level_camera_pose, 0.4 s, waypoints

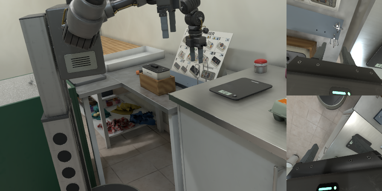R 75 169 1036, 0 100 0, 30 0 95, 110. L 229 390 1422, 0 100 0, 47 0 -88, 51. Base. Camera 568, -4 36 93, 99 12 0
R519542509500600500530500595110 L557598606500600500547500412051 B500500500

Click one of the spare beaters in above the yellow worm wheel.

L557613605500600500547500412051
